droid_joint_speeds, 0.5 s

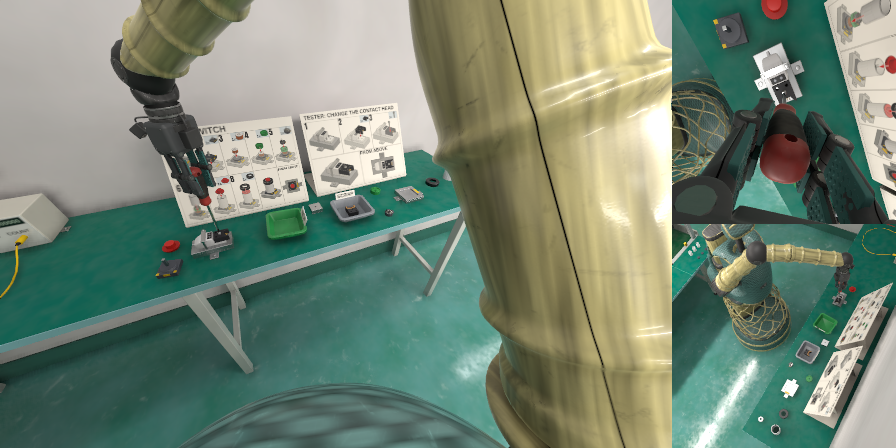R joints 147 -12 48 82 -17 -69 167, 644 276 213, -1 0 -100, 92 -40 -1, 31. Torso joints 440. Head -6 41. Camera 133 -9 496, 75 -8 -66, -10 -99 0

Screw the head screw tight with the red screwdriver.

[-0.08, 0.06, 0.14, -0.04, -0.18, -0.09, -0.50, 1.00, 0.001, 0.00, 0.00]
